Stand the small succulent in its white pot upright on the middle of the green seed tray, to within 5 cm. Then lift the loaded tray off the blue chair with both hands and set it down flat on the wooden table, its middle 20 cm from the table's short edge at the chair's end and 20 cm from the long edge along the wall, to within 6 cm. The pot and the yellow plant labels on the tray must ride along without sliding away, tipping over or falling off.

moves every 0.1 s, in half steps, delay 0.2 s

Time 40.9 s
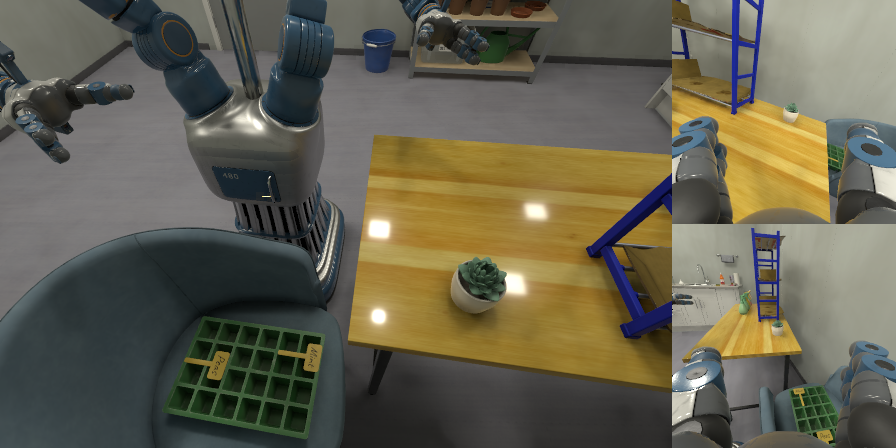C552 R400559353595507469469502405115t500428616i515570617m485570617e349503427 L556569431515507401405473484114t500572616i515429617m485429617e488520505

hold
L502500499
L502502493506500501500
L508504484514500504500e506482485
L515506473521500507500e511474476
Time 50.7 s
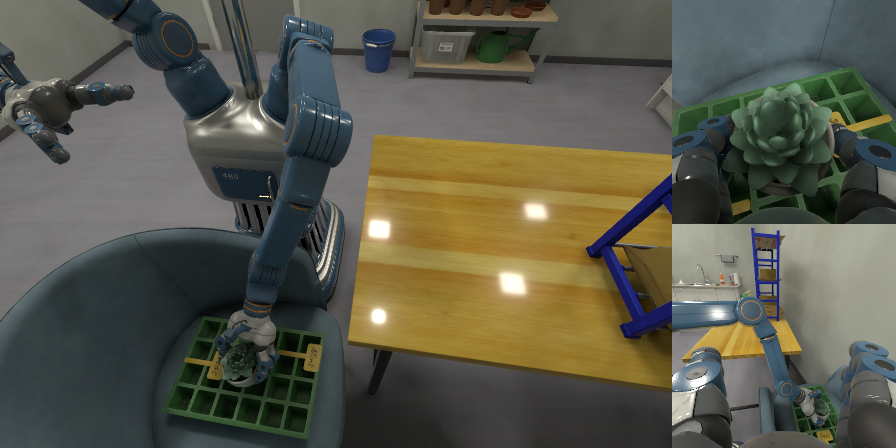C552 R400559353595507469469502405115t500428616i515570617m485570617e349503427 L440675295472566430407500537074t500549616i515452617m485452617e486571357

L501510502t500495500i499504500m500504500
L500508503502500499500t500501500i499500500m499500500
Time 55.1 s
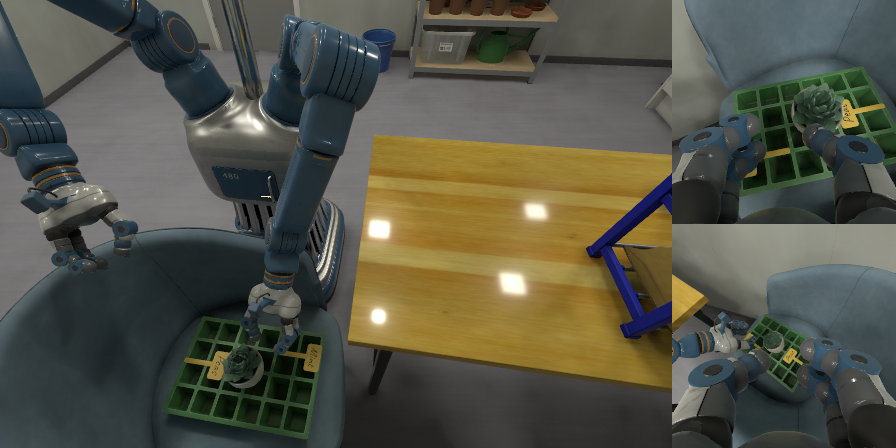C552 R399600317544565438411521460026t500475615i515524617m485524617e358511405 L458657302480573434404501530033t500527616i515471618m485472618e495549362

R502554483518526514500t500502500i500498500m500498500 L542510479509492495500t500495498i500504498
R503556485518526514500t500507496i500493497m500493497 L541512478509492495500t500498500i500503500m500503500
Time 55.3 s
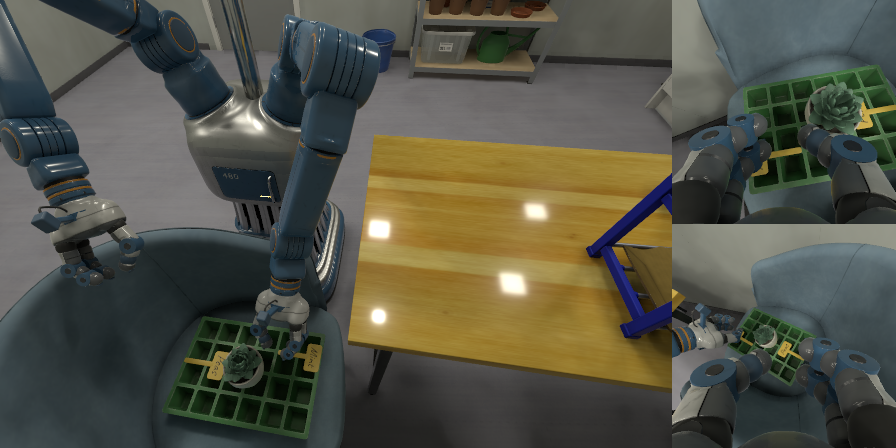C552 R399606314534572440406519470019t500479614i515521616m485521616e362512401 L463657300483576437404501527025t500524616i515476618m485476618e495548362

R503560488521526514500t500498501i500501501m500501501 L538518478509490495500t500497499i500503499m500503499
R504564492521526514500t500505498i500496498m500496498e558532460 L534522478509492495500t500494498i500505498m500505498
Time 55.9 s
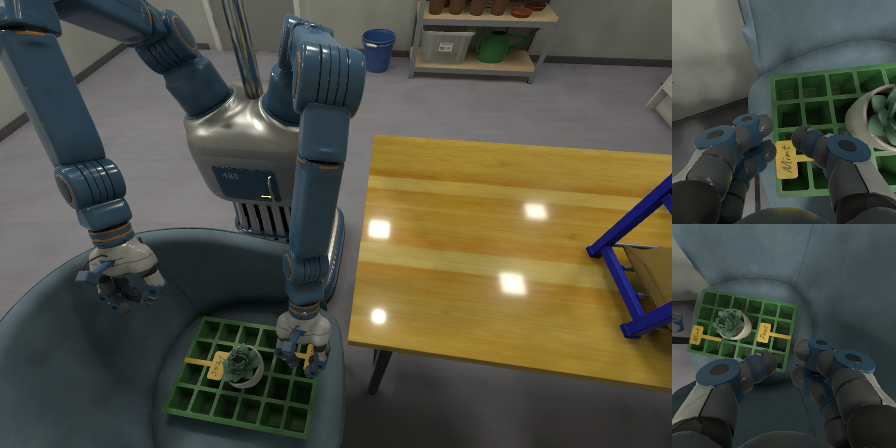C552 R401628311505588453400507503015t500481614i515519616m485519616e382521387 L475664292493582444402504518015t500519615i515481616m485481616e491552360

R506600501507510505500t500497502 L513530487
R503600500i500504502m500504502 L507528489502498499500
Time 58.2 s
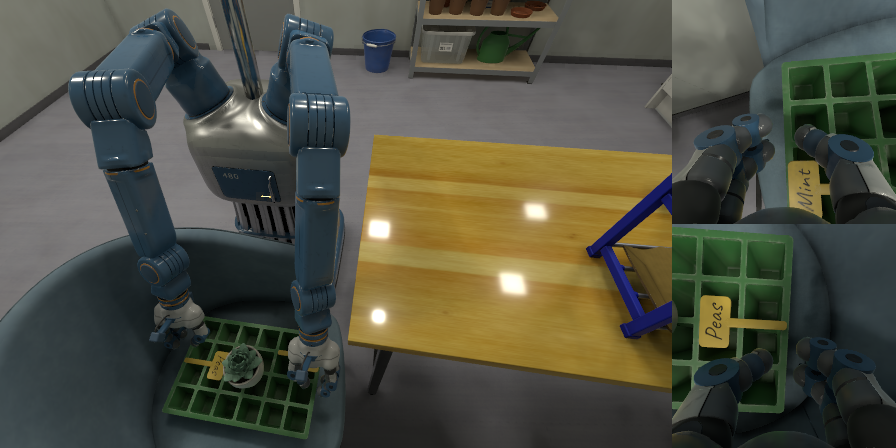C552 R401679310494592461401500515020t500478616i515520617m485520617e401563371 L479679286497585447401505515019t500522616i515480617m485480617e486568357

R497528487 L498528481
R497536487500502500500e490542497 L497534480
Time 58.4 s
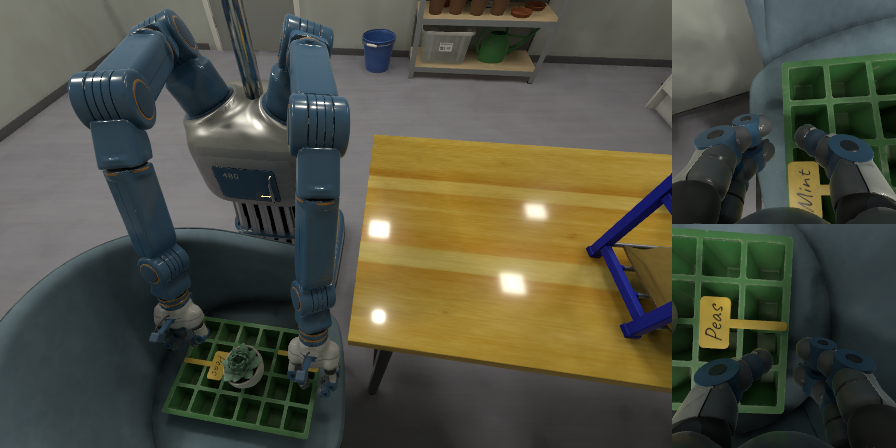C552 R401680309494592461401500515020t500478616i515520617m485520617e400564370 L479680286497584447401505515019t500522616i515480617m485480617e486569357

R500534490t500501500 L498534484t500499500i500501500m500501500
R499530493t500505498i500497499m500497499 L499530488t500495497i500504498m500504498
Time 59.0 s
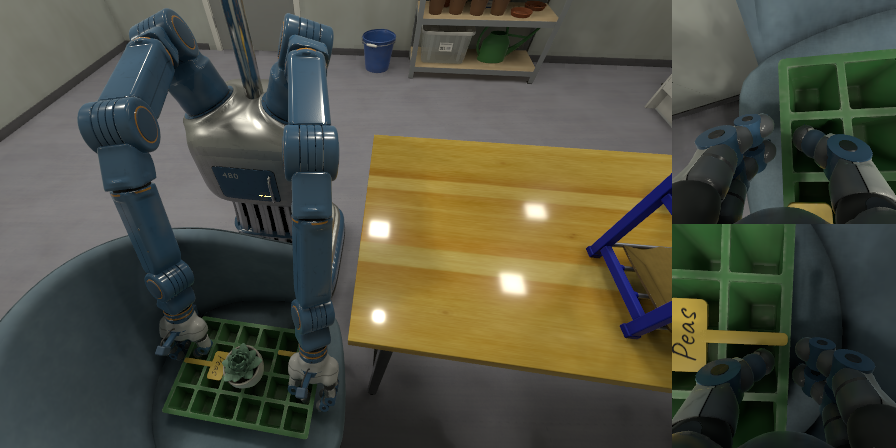C552 R400690306494592462401500515016t500480615i515519617m485519617e396576370 L478690281497585447401505515014t500519615i515482616m485482617e482583357

Rt500502500i500496500m500496500 Lt500503500i500506503m500506503
Rt500499500i500495501m500495501 Li500507502m500507502
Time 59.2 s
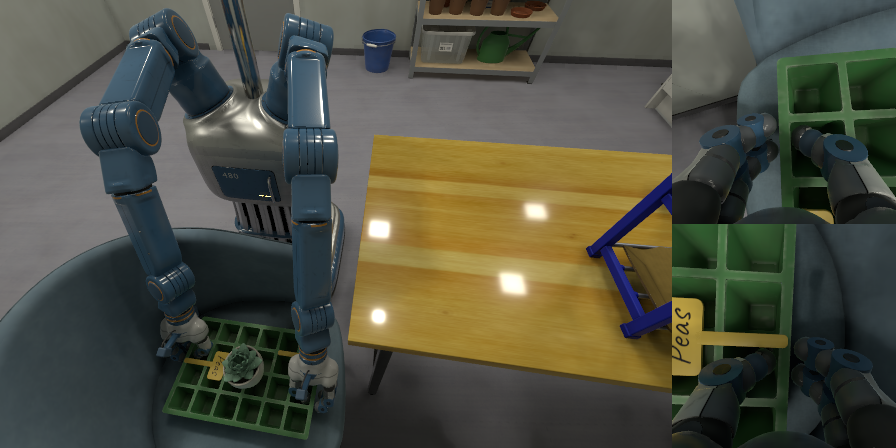C552 R400691306494592461401500515014t500482616i515518617m485518617e396577370 L478691280496584447401505515011t500518616i515484617m485484617e482584358

Ri500493503m500493503 Li500508500m500508501
Ri500493502m500493502 Lm500507498
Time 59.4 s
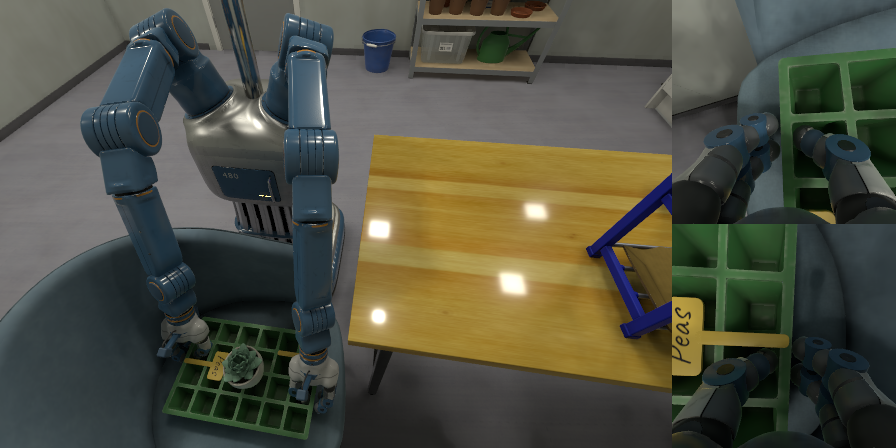C552 R401691305494592461401500515011t500483616i515516618m485516618e396578370 L478691280496584447401505515011t500520615i515486619m485486619e482584358

Ri500492500m500492500 Lt500494497i500507496m500507496
Rt500504498i500493497m500493497 Lt500487492i500512492m500513491
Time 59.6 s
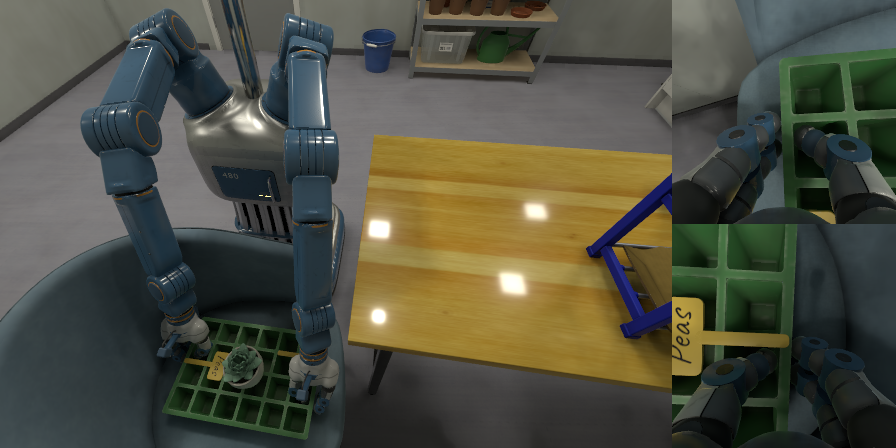C552 R401691306494592461401500515010t500482616i515514619m485514619e396578370 L478691280496584447401505515009t500520616i515489621m485488621e482585358

Rt500512493i500488493m500489493 Lt500480486i500518487m500515487
R500494500t500519487i500482488m500484489 L498498501502502499500i500518487
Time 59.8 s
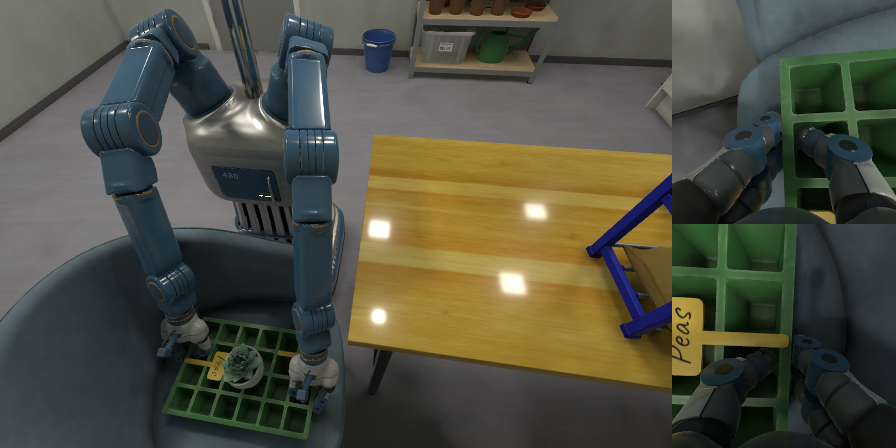C552 R400691306494592461401500515007t500481616i515512621m485511621e396578370 L478691280496584447401505515005t500520616i515491620m485493619e482585358

R501486502t500520485i500480485m500482487 L500490503m500512490
R502476499t500519486i500480486m500483488 L500478500t500482488i501518487
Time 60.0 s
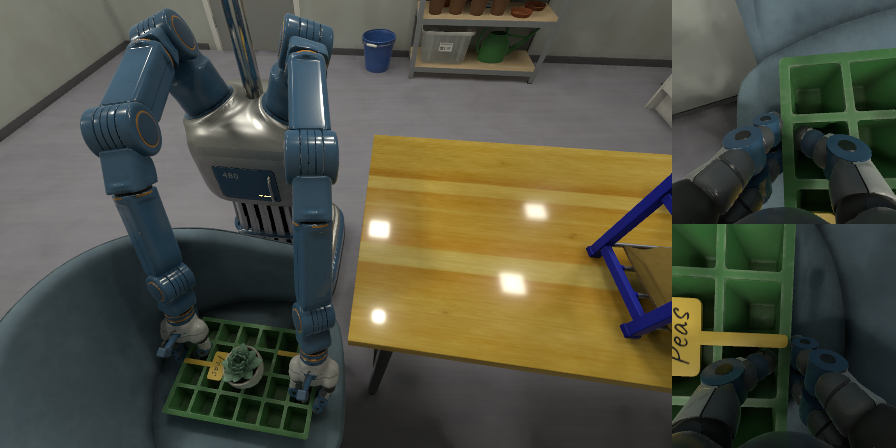C552 R400692306494592462401500516003t500483615i515510620m485508619e396578370 L478691280496585447401504515002t500519615i515492619m484496617e482585358

R500468500t500518487 L500470500m501512491
R500462500 L500466500
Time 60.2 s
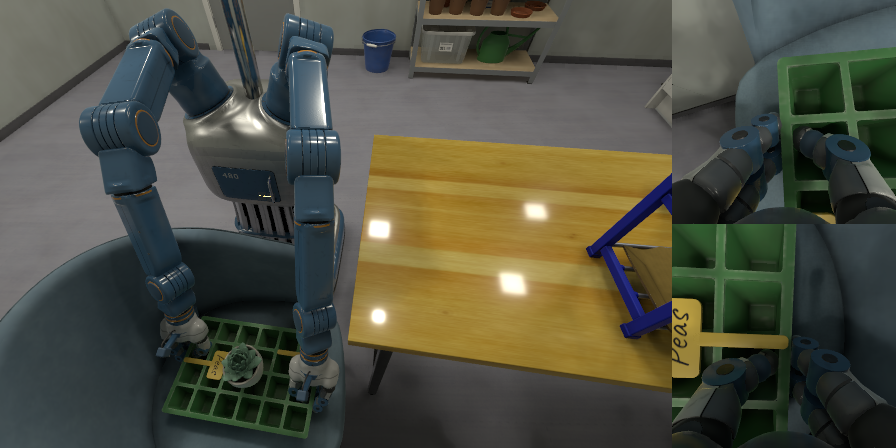C552 R400691306494592462401500516001t500485614i515510620m485507619e396577370 L478690280495585448401503516001t500518614i514492619m484496617e483584358

R501462502 L501468502
R501468502 L501470502
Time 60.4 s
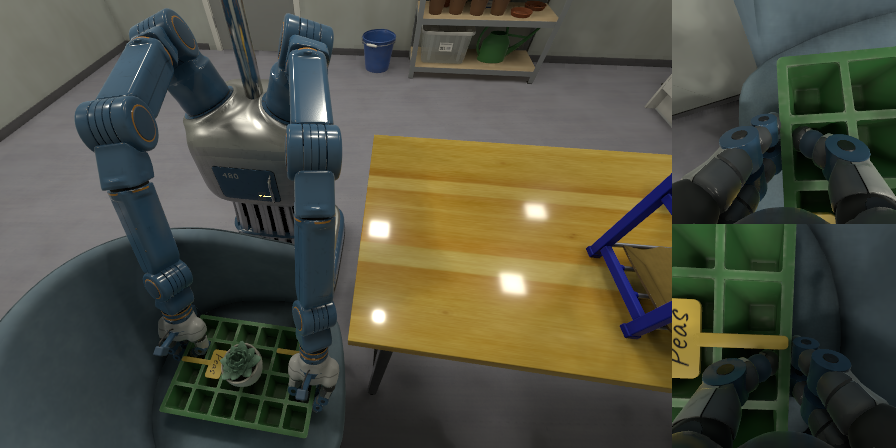C552 R400688305494592461401500516001t500485614i515510620m484507619e396573370 L478687280495585448401503516001t500518614i514492619m484495617e483580357

R500474500 L501476502
R498482501 L500484500
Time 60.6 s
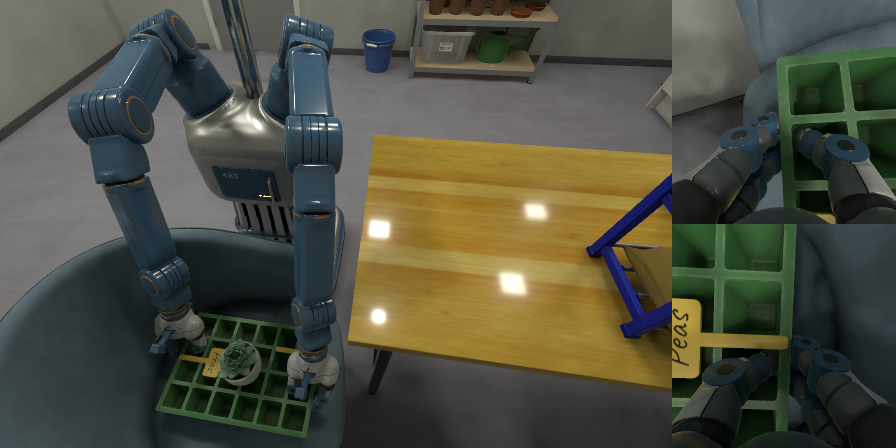C552 R400684306494592461401500516001t500485614i515510620m484507619e396570370 L478684280495585448401503516001t500517614i514491619m484495617e484577357

L500492500
R500496503
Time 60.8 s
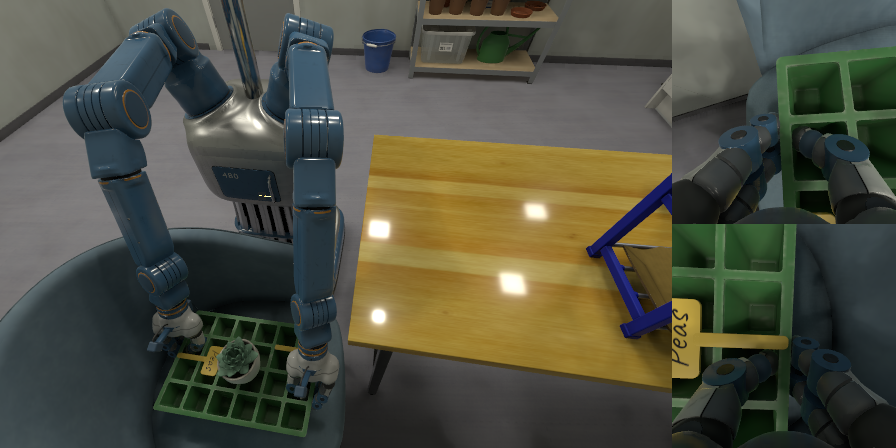C552 R400681306494592461401500516001t500485614i515510620m484507619e396567370 L478681280495585448401503516001t500517614i514491619m484495617e484574357

L501500502498498494500
hold
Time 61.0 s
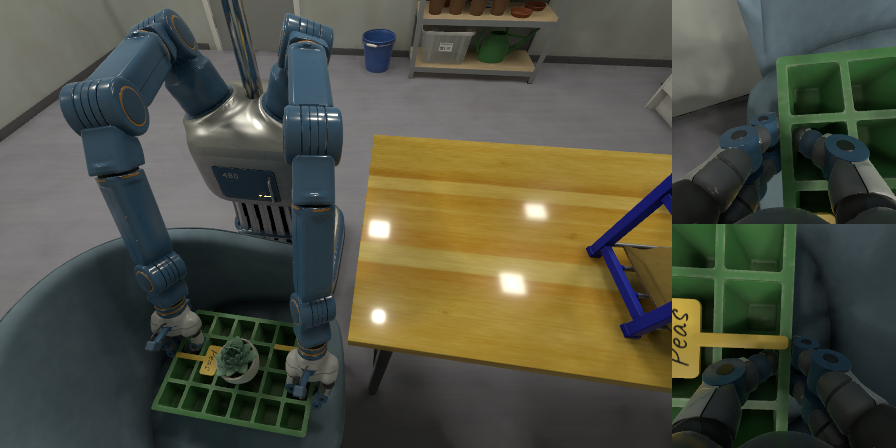C552 R400680305494592461401500516001t500485614i515510620m484507619e396566370 L478680280495585448401503516001t500517614i514491619m484495617e484573357

R500496500
hold
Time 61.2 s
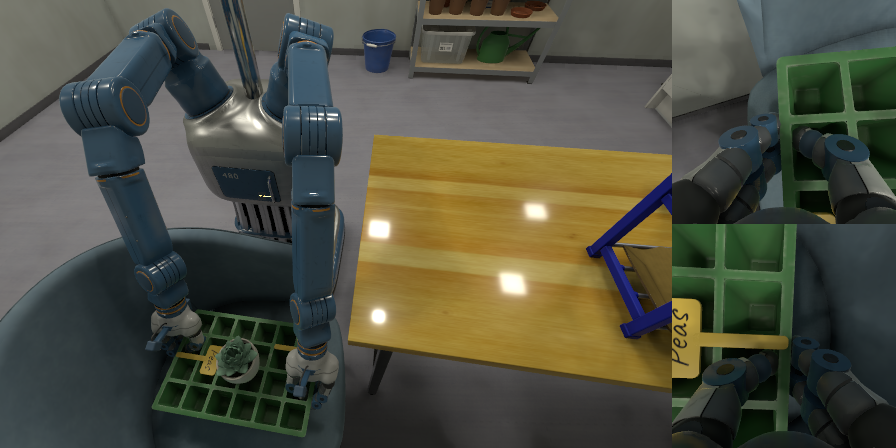C552 R400680306494592462401500516001t500485614i515510620m484507619e396566370 L478680280495585447401504515001t500517614i514491619m484495617e483573357

hold
R500484503 L500486500
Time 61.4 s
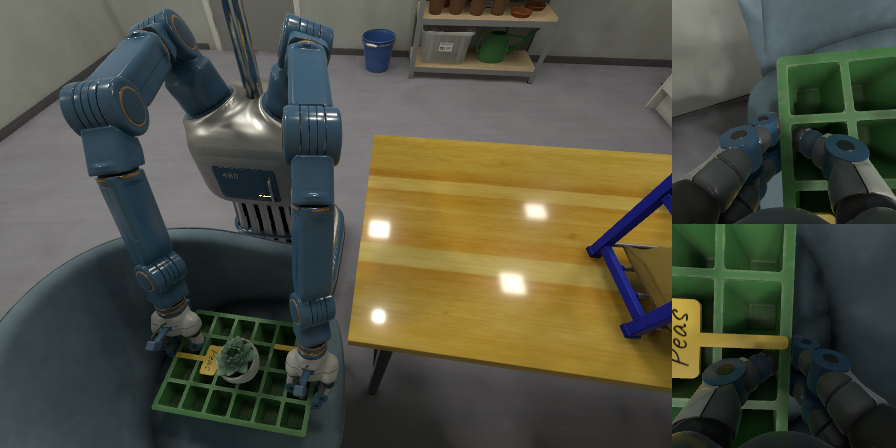C552 R400680305494592462401500516001t500485614i515510620m484507619e396566370 L478680280495585447401504515001t500517614i514491619m484495617e483573357

R500468503 L500472500
R500454500 L501458502
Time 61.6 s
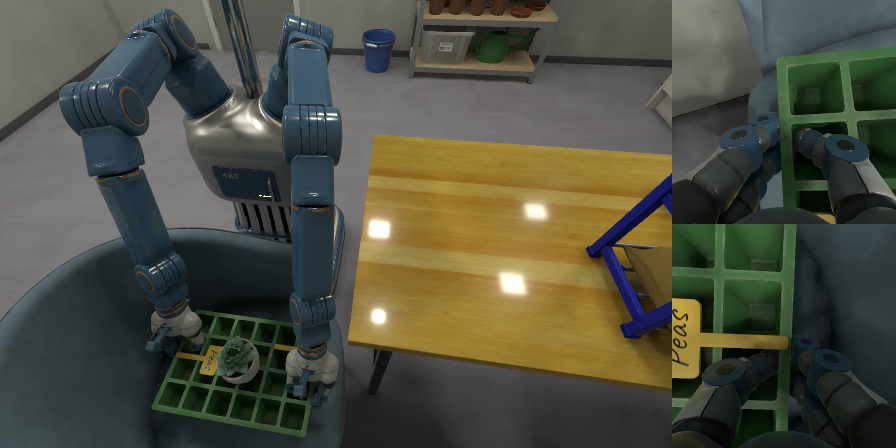C552 R400680306494592462401500516001t500485614i515510620m484507619e395566370 L478680280495585448401504515001t500517614i514491619m484495617e483573357

R498446501 L500448503
R498432501e493444508 L498436501i501520486m502512492
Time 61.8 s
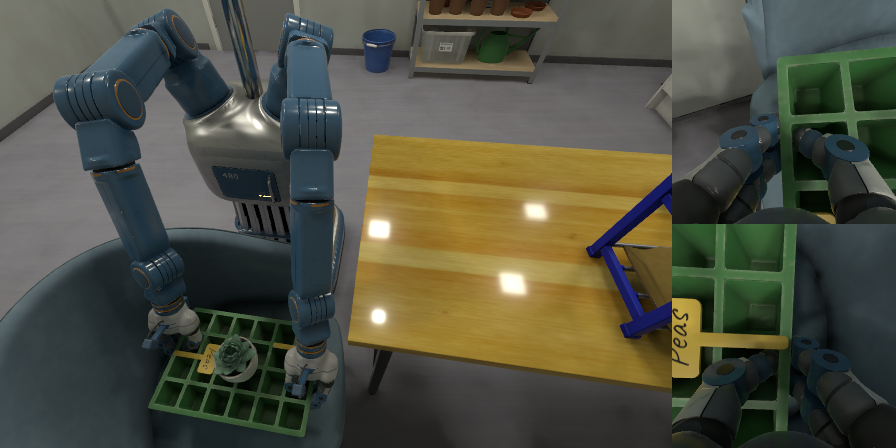C552 R400676306494592461401500516001t500485614i515510620m484507619e395563370 L478676280495585447401504515001t500517614i514491619m484495617e483570357

R498420501 L498424501
R498408501 L498412501
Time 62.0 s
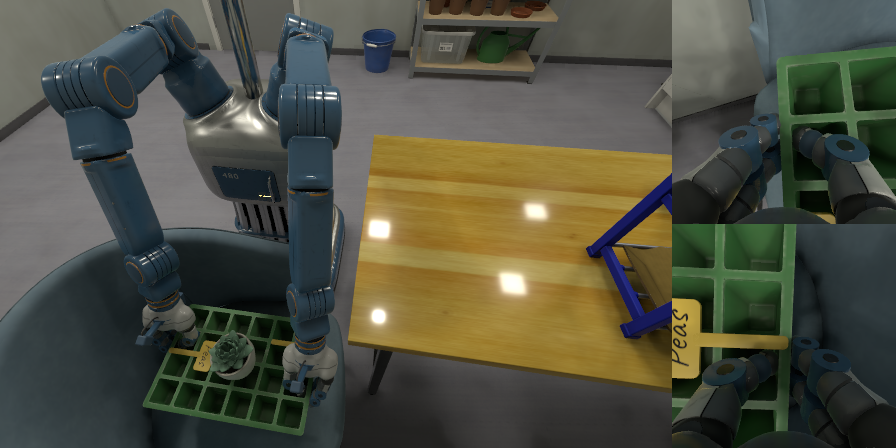C552 R400670305494592461401500516001t500485614i515510620m484507619e394558370 L478669280495585447401504515001t500517614i514491619m484495617e483564357

R498400501 L498402501
R497396502 L498398501
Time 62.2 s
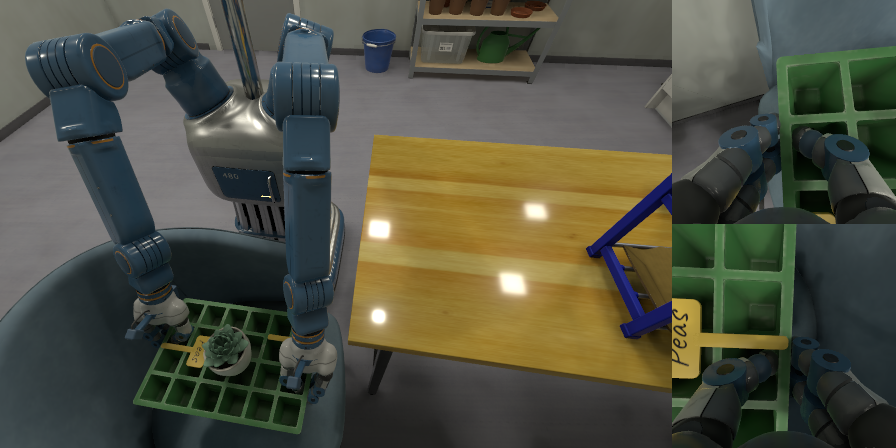C552 R400661305494592461401500516001t500485614i515510620m484507619e393551372 L478660280495585447401504515001t500517614i514491619m484495617e483557358

R498396501 L498398501
R498396501e469438532 L498398501
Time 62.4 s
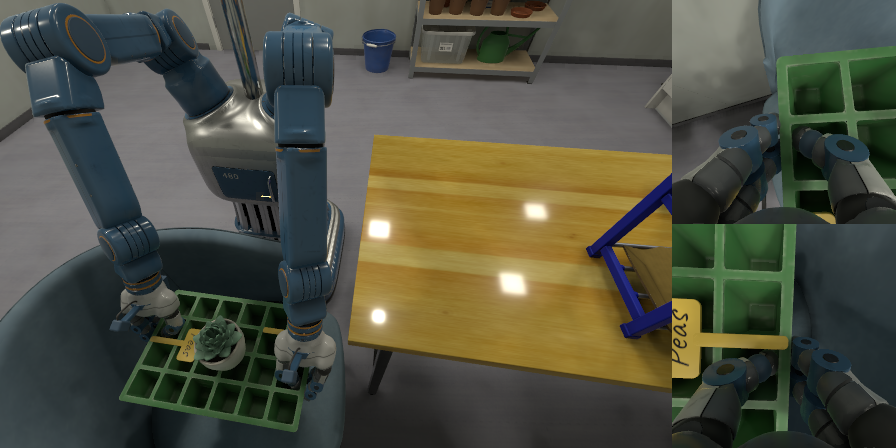C552 R400649305494592461401500516001t500485614i515510620m484507619e390543374 L478649280495585447401504515001t500517614i514491619m484495617e481548360

R498396501e473442534 L498398501
R500394503e474446535 L501396502
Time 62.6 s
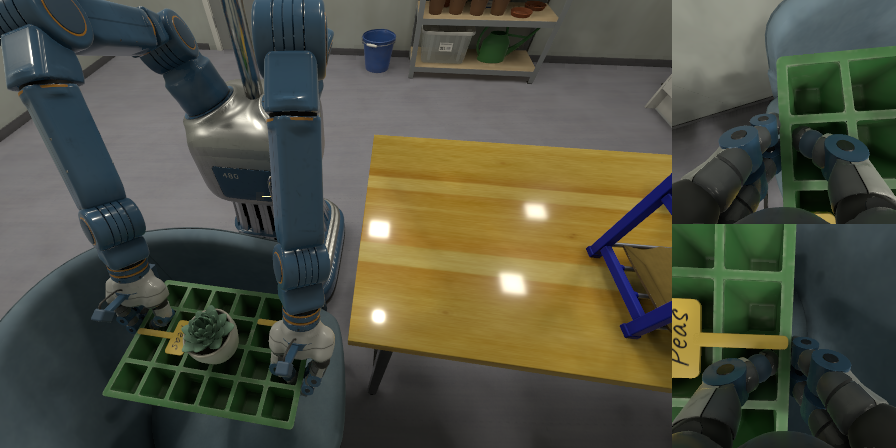C552 R400638305494592461401500516001t500485614i515510620m484507619e386535378 L477638280495585447401504515001t500517614i514491619m484495617e480539363

R507396505 L507398502
R526406507 L528408506
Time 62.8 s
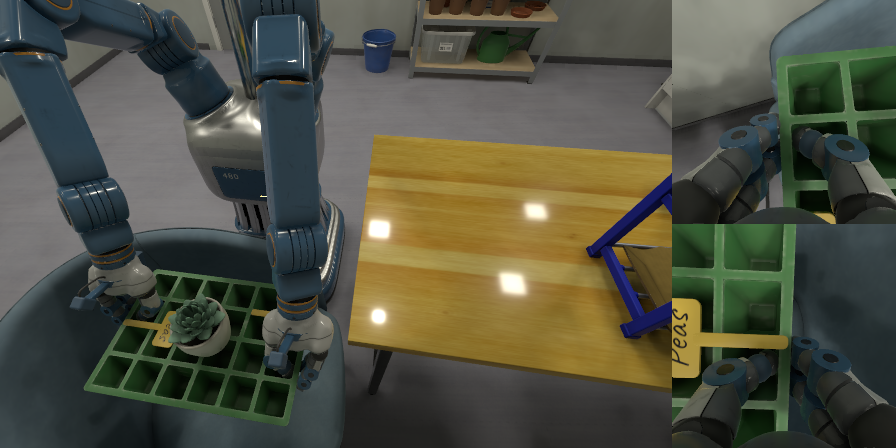C552 R399626306494592461401500516001t500485614i515510620m484507619e383528382 L477626281495585447401504515001t500517614i514491619m484495617e477531367

R551420510500498500500 L553422512e526456533
R577448513 L578450518499498496500e547468527
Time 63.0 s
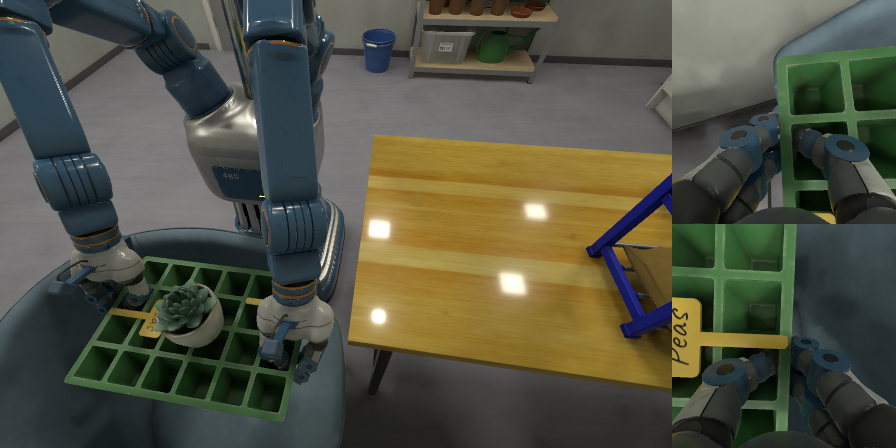C552 R401615306494592461401500516001t500485614i515510620m484507619e380523386 L478615281495585447401504515001t500517614i514491619m484495617e476525371

R591472515500496500500 L594476523499496496500e550482522
R594490516 L598492525499494496500e552490518
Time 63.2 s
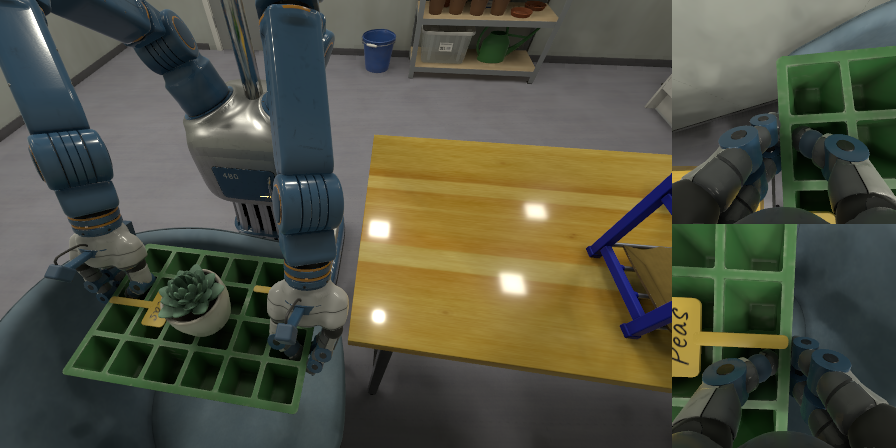C552 R407608307494592461401500515001t500485614i515510620m484507619e382519388 L485607282495585447401504515001t500517614i514491619m484495617e480519375

R594496516502496499500 L598498527e552494518
R594496520500494500500 L599500532498494494500
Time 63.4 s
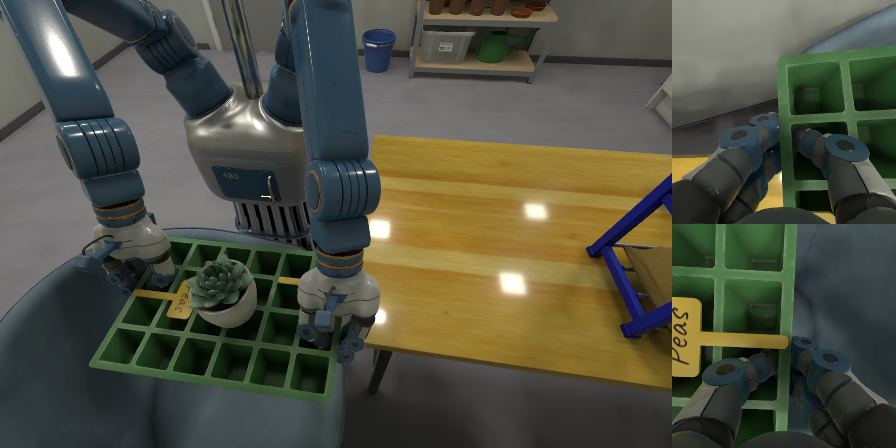C552 R418606309495592461401500513001t500485614i515510620m484507619e387518389 L496606285496585447401504513001t500517614i514491619m484495617e486517377

R593498521500494500500 L597500533498494494500
R591496522500494500500 L596498534499494496500
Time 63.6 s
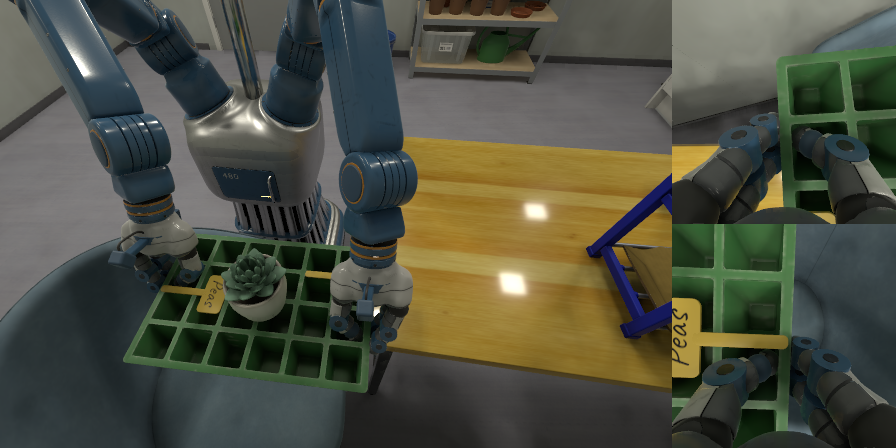C552 R429606311496592462401500512001t500485614i515510620m484507619e392518388 L507606288497585447401504512001t500517614i514491619m484495617e493517379

R593496524500494500500 L596500539501494494500
R591496525502494499500e555510505 L595498540499494496500
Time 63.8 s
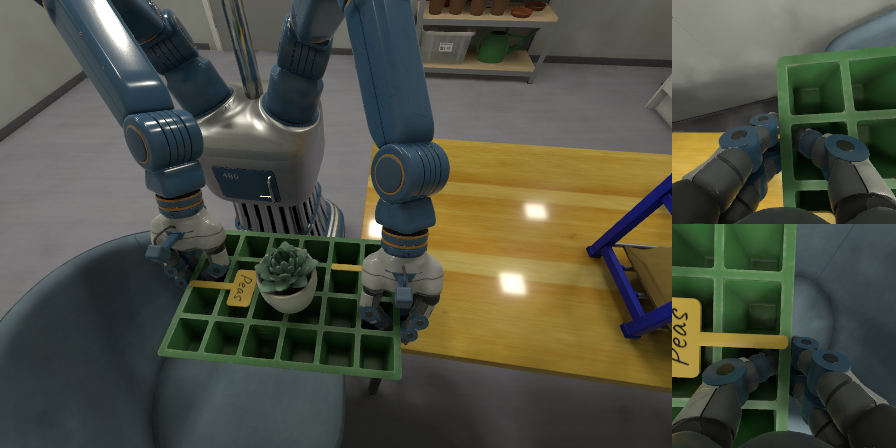C552 R439606313496592461400500510001t500485614i515510620m484507619e398519388 L518606292498585447401504510001t500517614i514491619m484495617e499516382

R589496529502494499500 L593498544499494496500
R588496530500494500500 L593500544498494494500
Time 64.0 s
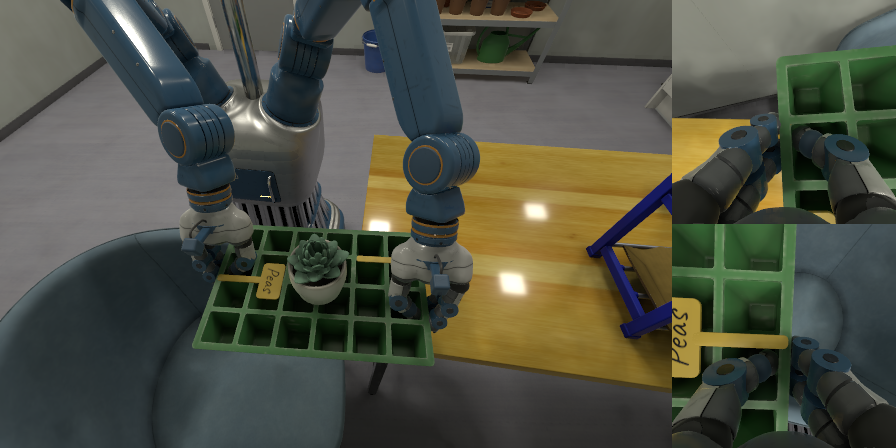C552 R449606315497592462400500508001t500485614i515510620m484507619e404521388 L529606296500585448400504508001t500517614i514491619m484495617e505516384

R588498530500494500500 L591500545498494494500
R588498530500494500500 L591500545499494493500
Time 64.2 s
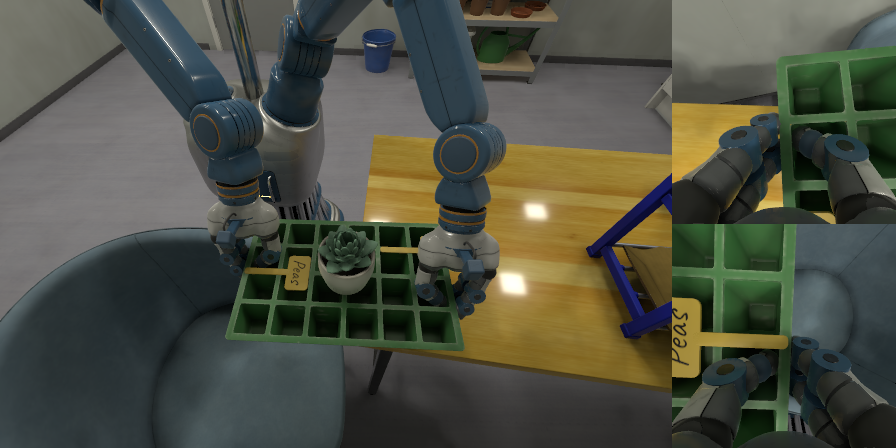C552 R459606318498592462400500506001t500485614i515510620m484507619e410522389 L539606301501585448400504505001t500517614i514491619m484495617e510517387

R589496532500494500500 L593498547499494493500
R588496535500494500500 L591498548499494496500
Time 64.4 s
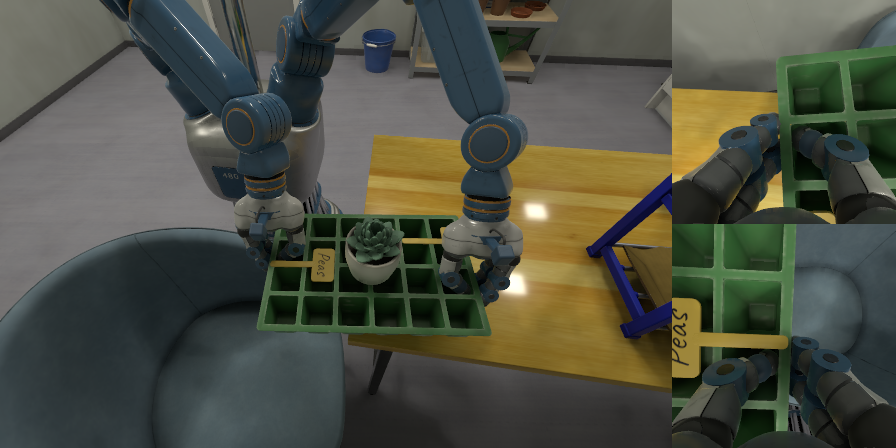C552 R469606322498592462400500503001t500485614i515510620m484507619e416524390 L549606306502585448400504503001t500517615i514491619m484495617e515517390

R588496538502494499500 L591500548499494496500
R587496536 L589500545499496493500
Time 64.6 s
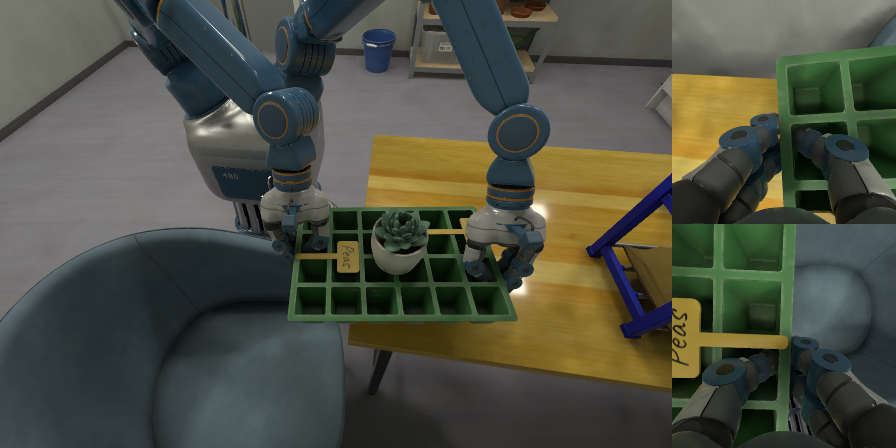C552 R479606325499592462400500501001t500485614i515510620m484507619e422527391 L560606311503585448400505501001t500517615i514491619m484495617e519518393

R586498534499496498500e560532521 L587500543499496493500
R581500535e563534525 L583502541i502521485
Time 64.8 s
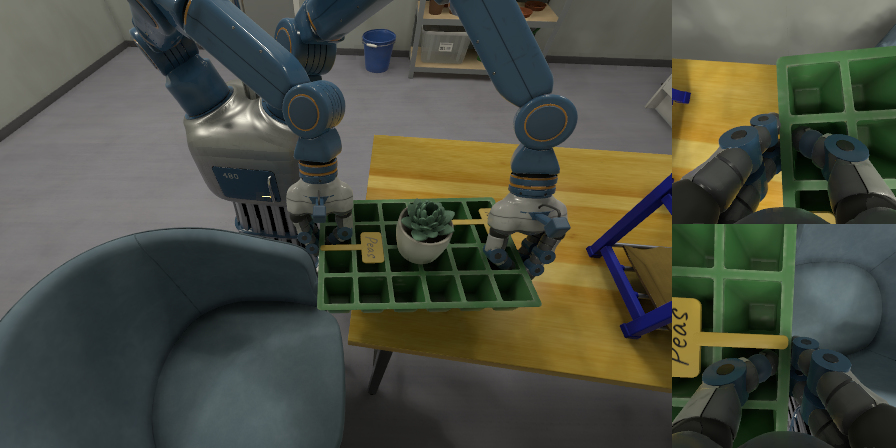C552 R489606329500593463400500499001t500485614i515510620m484507619e428530392 L570606317504585448400504499001t500517615i514491619m484495617e524520395

R576502535500498500500 L577506536
R563514529 L563518529
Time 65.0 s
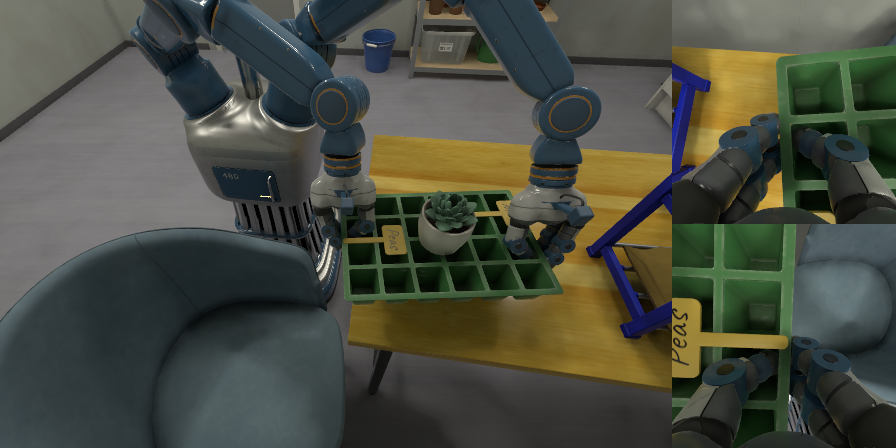C552 R499606333501593462400500498001t500485614i515510620m484507619e435534394 L580606321505586448400505498001t500517615i514491619m484495617e527522397

R550528524t500517488m501482487 L550530522
R534536517 L534538514
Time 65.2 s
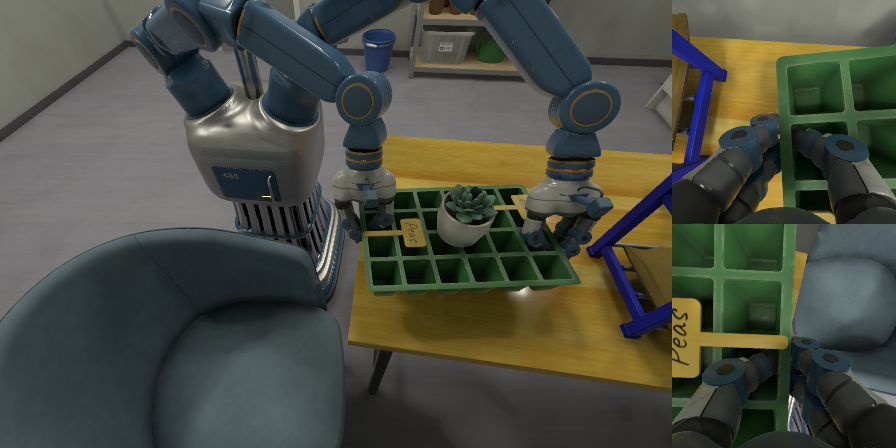C552 R507607336501593462400500498001t500485614i515510620m484507619e441538397 L588607325505585448400505498001t500517615i514491619m484495617e531525398

R520540510 L520542510
R508536504 L510538503
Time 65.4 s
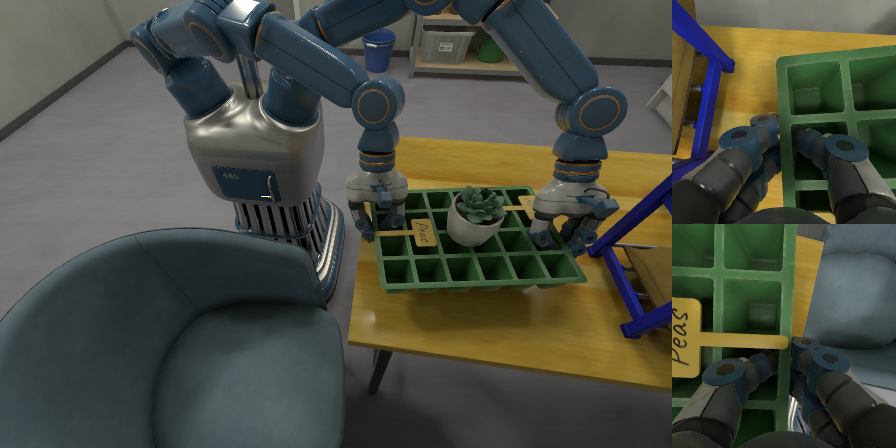C552 R512611339501593462400500498001t500485614i515510620m485507619e446544399 L593611328505586449400505498001t500517615i514491619m484495617e535530399

R502528503 L503532500
R501520502 L500522500
